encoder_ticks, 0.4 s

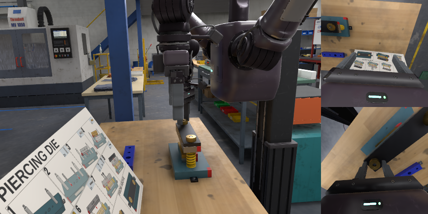R joints 137 0 -117 131 -40 21 -104, 264 13 138, 0 0 -100, 61 79 0, 43. L joints 15 136 -7 122 -71 43 119, 337 408 297, 0 0 -100, 3 100 0, 110. Torso joints 780. Base. Camera 395 928 431, -5 -97 -25, -100 6 -4
3611,2048,714,3539,1590,2281,866,43,2214,3597,1969,3439,1237,2536,3399,110,780,0,0,2048

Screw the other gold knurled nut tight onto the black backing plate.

3667,2021,682,3545,1663,2293,393,3,2214,3598,1970,3439,1237,2537,3399,110,780,0,0,2048
